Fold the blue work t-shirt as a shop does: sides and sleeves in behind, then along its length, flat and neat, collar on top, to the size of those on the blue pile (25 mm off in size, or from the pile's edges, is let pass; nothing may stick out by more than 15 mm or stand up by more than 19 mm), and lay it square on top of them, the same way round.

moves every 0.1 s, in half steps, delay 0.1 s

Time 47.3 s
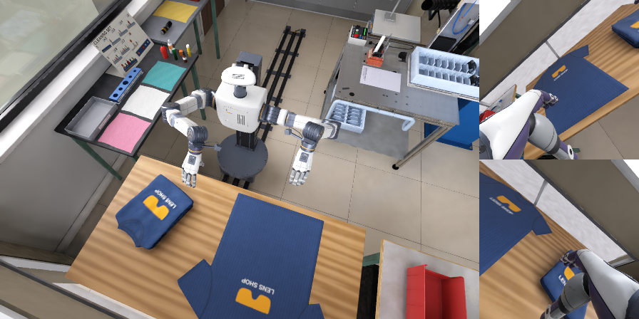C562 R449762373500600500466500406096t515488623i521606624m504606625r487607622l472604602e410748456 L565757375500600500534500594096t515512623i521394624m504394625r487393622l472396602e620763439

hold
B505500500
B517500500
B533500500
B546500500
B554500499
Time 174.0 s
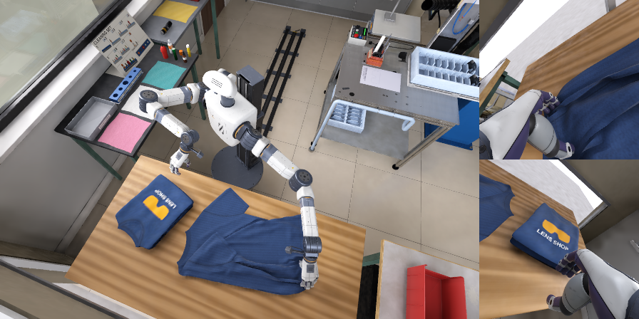C562 R421800399500600500426500433050t515515624i521579625m504579625r488580622l472582610e378745472 L575826268500600500500500600080t515499625i521404625m504404625r487406622l473407608e578786374

hold
hold
Li500501501m500500501
Lt500499500m500499501r501504500l500502501
Lt500495501i500504501m500502501l500504502
Lt501490501i500506501m500503500
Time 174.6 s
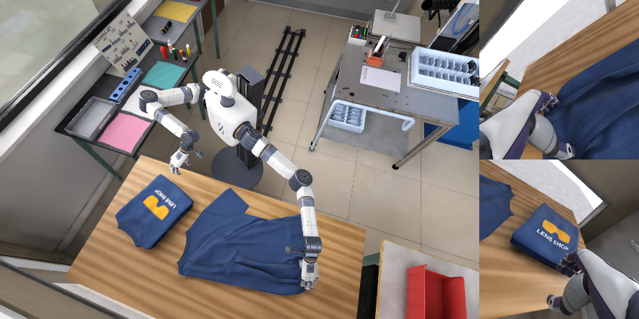C562 R421800399500600500426500433050t515515624i521579625m504579625r488580622l472582610e378745472 L575826268500600500500500600085t515501625i521402626m504401626r488405622l472403606e578786374

Lt501486501i500508501m500505500r500501500
hold
Lt500495500i500505500r500502500l501501500
Lt500501499m500502500r500503500l501502501
Lt499504499i500502499m500502500r500504500l500503501
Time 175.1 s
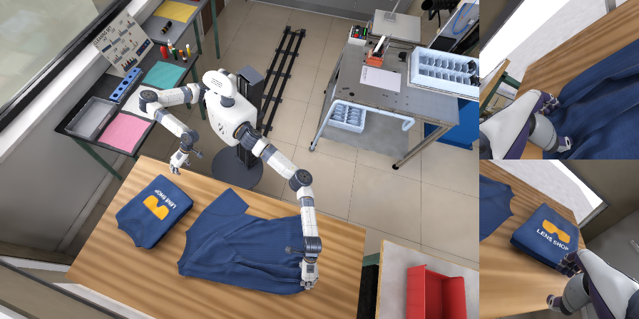C562 R421800399500600500426500433050t515515624i521579625m504579625r488580622l472582610e378745472 L575826268500600499500501600066t516488626i521408626m504405625r488408622l472407608e578786374

L500504502t499504500l500502501
L503498506t500506500i500500499m500501500r500499500l500499500
L503490508t500507500i500499500r500497500l500497499
L504478514t500507499i500498500r500496500l500497499
L501466516t500502499i500502500r500503500l500502501
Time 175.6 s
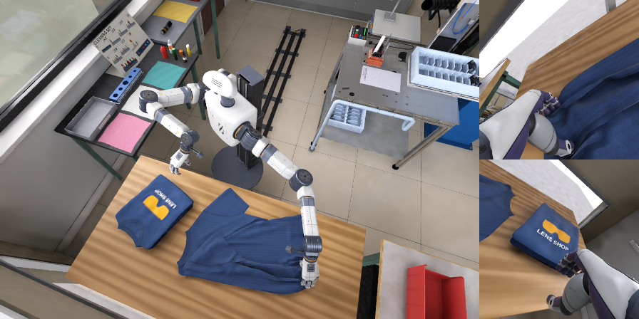C562 R421800399500600500426500433050t515515624i521579625m504579625r488580622l472582610e378745472 L576825269500600500499500600074t515496625i521408625m504407625r488409622l472408608e578786375

L503462520t500494500i500505500m500502500r500505500l500504501
L503462520t501486500i500509500m500504500
L505464519t501479499i500512500m500507500r500504500l500503500
L503462518t500501500i500501500m500505500r500501500l500501500
L503462520m500503500e503508506
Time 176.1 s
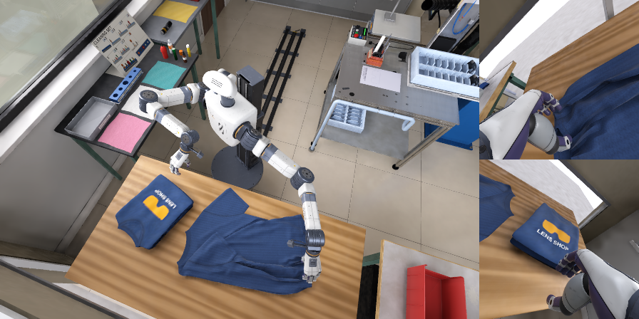C562 R421800399500600500426500433050t515515624i521579625m504579625r488580622l472582610e378745472 L577815274500600500499500600051t516481624i521419625m504412625r488414622l472412609e581787378

L503462520t499509500i500497500m500503500r500502500l500501500
L505464517m500503500
L504468515m501500500l500502500
L502476514t500493500i500504500m500501500
L499484508t500498500i500501500
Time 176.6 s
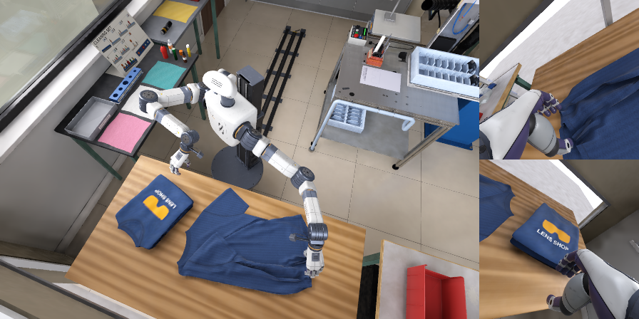C562 R421800399500600500426500433050t515515624i521579625m504579625r488580622l472582610e378745472 L578806279500600500500500600059t515489624i521416625m504415625r488416622l472414609e582788379

Li500501500m500502500
L500498500t500502500
Lm500501500
Lt500501500
hold
L498500498
L493500497500502500500 B500500502
L487500496 B500500504
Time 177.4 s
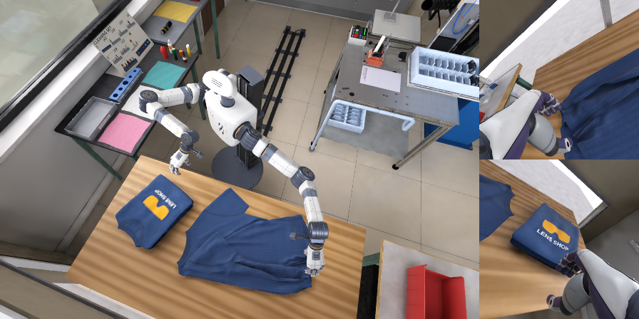C562 R421800399500600500426500433050t515515624i521579625m504579625r488580622l472582610e378745472 L578805280500600500500500600057t515489624i521417625m504417625r488416622l472415609e582788379

L483500495500502500500 B500500505
L478500491500504500500 B500500507
L474500488 B500500509
L472500486500504500500 B500500510
L465500485500504500500 B500500511
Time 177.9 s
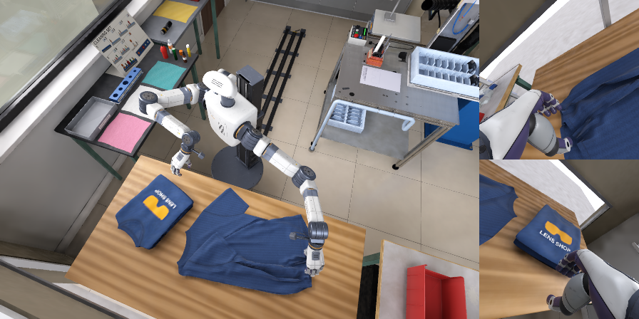C562 R423800397500600500428500431050t515515624i521579625m504579625r488580622l472582610e379745469 L578805280500600500500500600057t515489624i521417625m504417625r488416622l472415609e584786380

L459500484500506500500 B500500513
L455500483500506500500 B500500515
L452500481500508500500 B500500516
L448500480498508500500 B500500517
L446500478498508500500 B500500518
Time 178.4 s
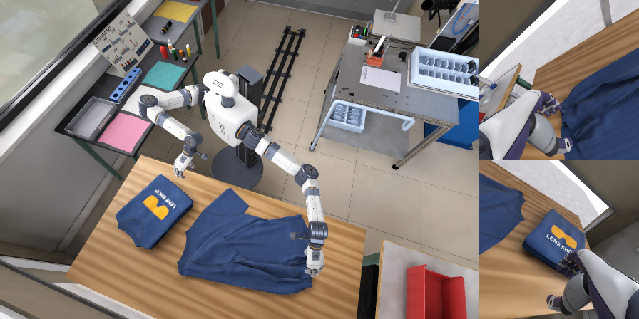C562 R428800394500600500431500428050t515515624i521579625m504579625r488580622l472582610e380745464 L578805280500600500500500600057t515489624i521417625m504417625r488416622l472415609e586783381

L440500477500508500500 B500500519
L437500476500508500500 B500500520
L435500474500508500500 B500500521
L433500474500510500500 B500500522
L431500474500510500500 B500500523
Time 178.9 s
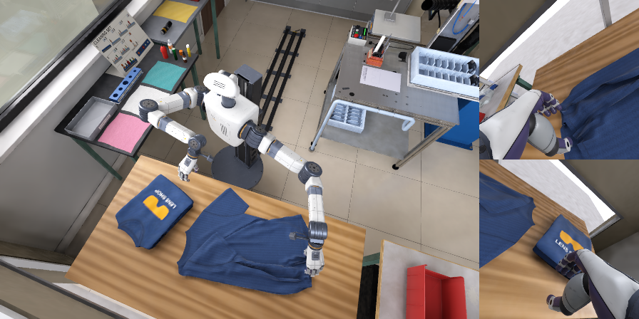C562 R434800389500600500437500423050t515515624i521579625m504579625r488580622l472582610e382745456 L578805279500600500500500600057t515489624i521417625m504417625r488416622l472415609e590779382

L429500473500510500500 B500500524
L427500471500510500500 B500500524
L424500469500510502500 B500500524
L425500471500510502500 B500500524
L425500471500510500500 B500500525
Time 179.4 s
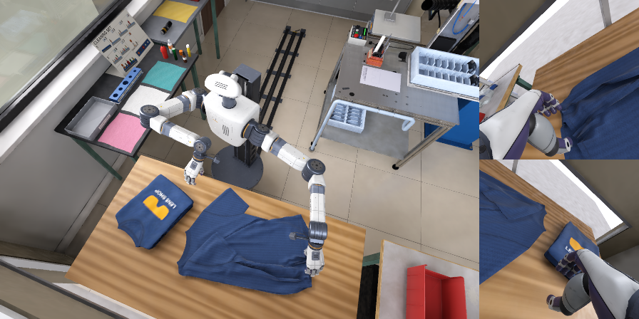C562 R443800384500600500444500417050t515515624i521579625m504579625r488580622l472582610e385745446 L578805280500600500500500600057t515489624i521417625m504417625r488416622l472415609e593773383

L425500471500510500500e469476469 B500500525
L425500471500510500500e469476470 B500500525
L426498469498510500500e469478470 B500500525
L427500471498510500500e466478467 B500500524
L427500471500510500500e464480467 B500500523
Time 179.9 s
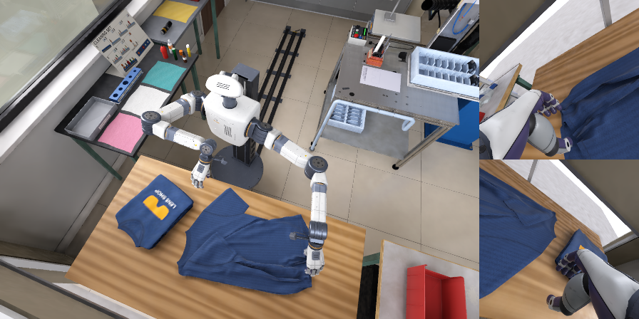C562 R454800380500600500452500412050t515515624i521579625m504579625r488580622l472582610e390745434 L578805280500600500500500600057t515489624i521417625m504417625r488416622l472415609e595767384

L429498473500510500500 B500500523
L431500474500510500500 B500500523
L433500474500510500500 B500500522
L437500476500510500500 B500500521
L437500476500508500500 B500500520
